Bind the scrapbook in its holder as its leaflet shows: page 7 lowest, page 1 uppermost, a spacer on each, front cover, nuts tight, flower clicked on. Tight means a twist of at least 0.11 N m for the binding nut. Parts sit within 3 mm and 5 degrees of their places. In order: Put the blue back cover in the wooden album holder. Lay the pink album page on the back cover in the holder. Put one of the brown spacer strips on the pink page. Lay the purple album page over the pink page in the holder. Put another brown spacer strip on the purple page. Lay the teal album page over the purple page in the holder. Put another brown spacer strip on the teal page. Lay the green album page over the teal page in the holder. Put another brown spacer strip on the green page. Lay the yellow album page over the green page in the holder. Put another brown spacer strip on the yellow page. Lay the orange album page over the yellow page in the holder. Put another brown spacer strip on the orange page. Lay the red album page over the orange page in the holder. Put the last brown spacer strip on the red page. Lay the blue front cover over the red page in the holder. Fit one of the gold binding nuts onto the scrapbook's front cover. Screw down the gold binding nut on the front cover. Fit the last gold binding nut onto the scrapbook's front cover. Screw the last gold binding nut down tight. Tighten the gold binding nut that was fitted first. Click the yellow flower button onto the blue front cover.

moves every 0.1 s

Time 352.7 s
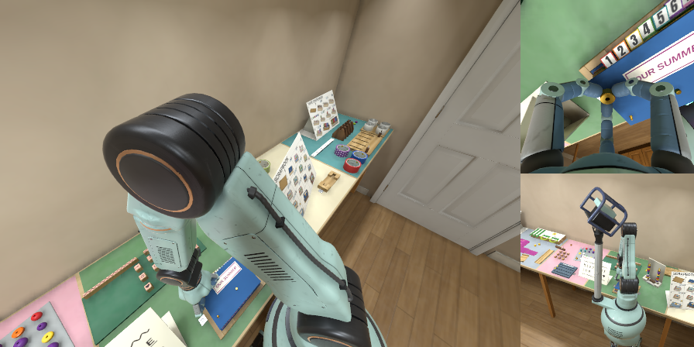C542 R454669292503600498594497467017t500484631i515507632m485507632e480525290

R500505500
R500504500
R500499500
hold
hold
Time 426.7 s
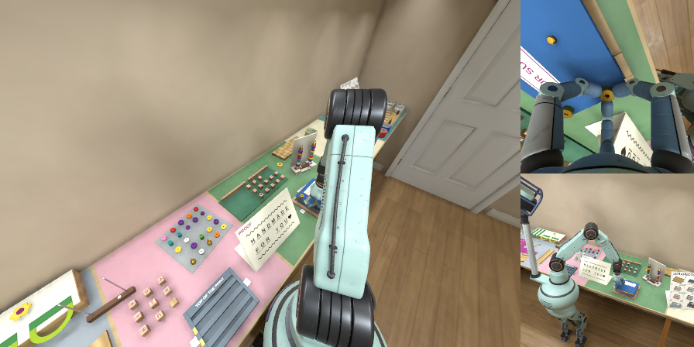C542 R567670385501600500476500403017t500483632i515509632m487507631e547536340

R500500500500491500500t500499500i501500500m499500500
R500500501500473500500t500497500i503501500m497502500
R500500500500455500500t500497500
R500500500500446499500i502501500
R500500500500444499500m499501500
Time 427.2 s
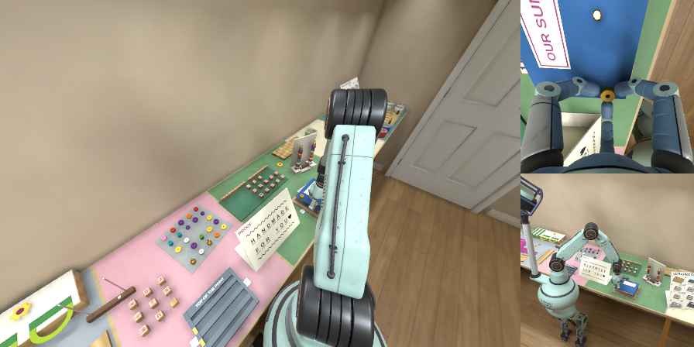C542 R567670385501600501544500410024t500479632i518510632m484509631e547536340

R500500500499444499500m498501500
R500500500499445499500t500499501m498501501
R500500500500445500500
R500500500500445500500m499501501
R500500500500444499500
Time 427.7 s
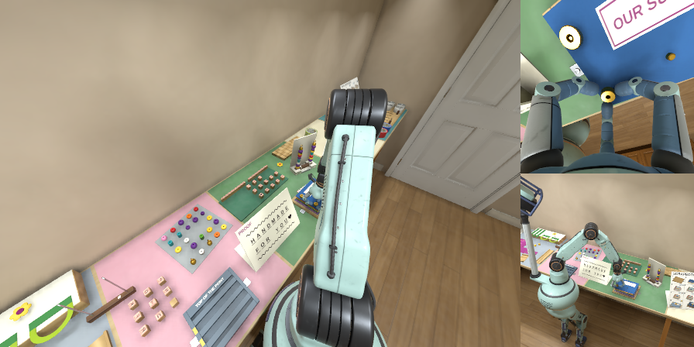C542 R567670385500600501598500482026t500478632i518510632m482510632e547536340

R500500500500445499500
R500500500499445499500
R500500500499444499500
R500500500499444500500
R501500500500444500500
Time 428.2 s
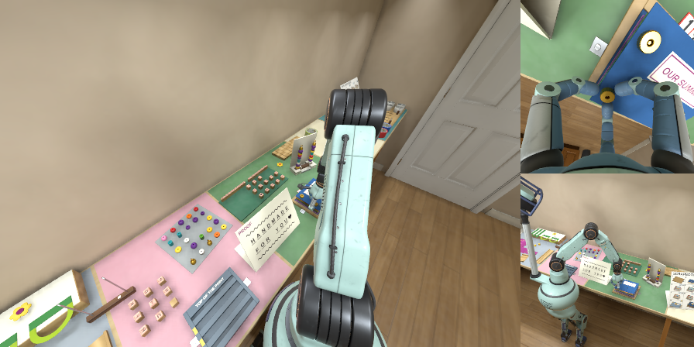C542 R567670385500600500557500582026t500478633i518510632m482511632e547536340

R501501500500444499500
R500500500500444499500
R500500500499445499500
R500500500499445499500
R500500500500444499500
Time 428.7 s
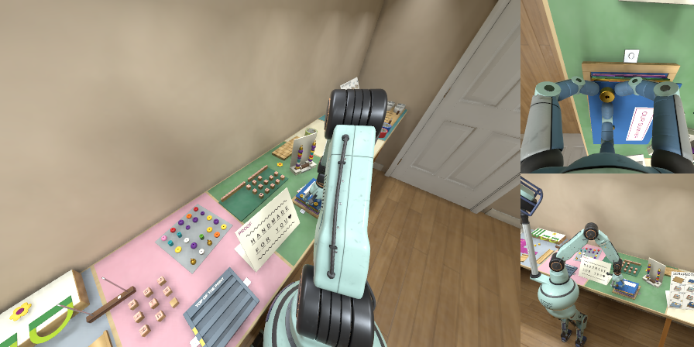C542 R567670385500600500458500591026t500478633i518510632m482511632e547536340

R500500500500444499500
R500500499499445499500
R500500500499445499500
R500500500500444499500
R500500500500444499500
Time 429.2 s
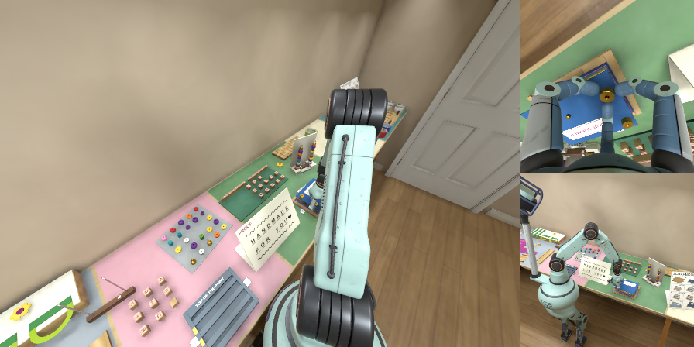C542 R567670384501600501400500510026t500478633i518510632m482511632e547536340

R500500500499445499500
R500500500499445499500
R500500500500445500500
R500500500500449500500
R500500500500468499500
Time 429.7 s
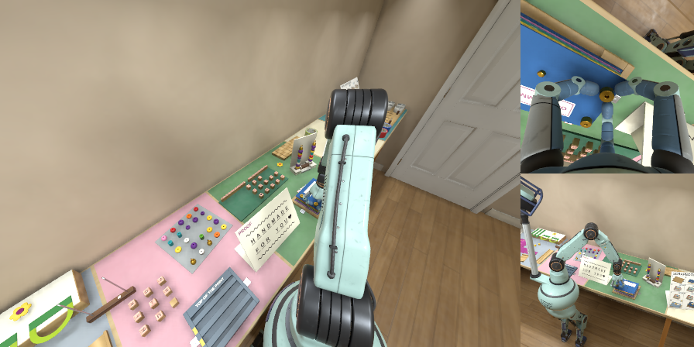C542 R567670384500600501436500423026t500478633i518510632m482511632e547536340

R500500500500488499500
R500500500500498500500
hold
hold
R500500500500501500500t500505500i496498500m504498500
